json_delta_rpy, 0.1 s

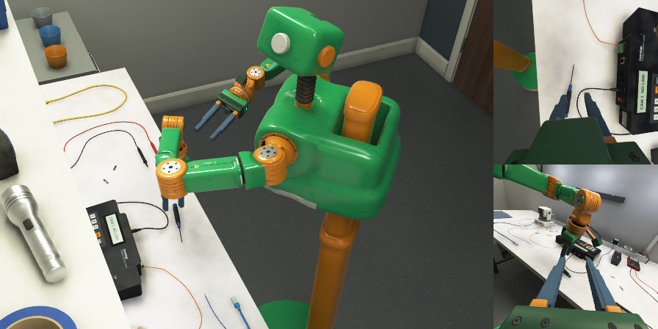R 317 -28 196, 28 92 -27, 96 -25 13, 40. L 336 149 76, -8 24 -97, 67 73 13, 33. Camera -226 1249 1353, 23 -70 -68, -94 -35 4

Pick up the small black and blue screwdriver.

{"right": {"position": {"x": 0.6, "y": -3.9, "z": -2.2}, "rotation": {"roll": 3.6, "pitch": 2.3, "yaw": -1.2}}, "left": {"position": {"x": 3.4, "y": -10.7, "z": -2.3}, "rotation": {"roll": -0.5, "pitch": 1.9, "yaw": -4.1}, "grip": 0.43}}
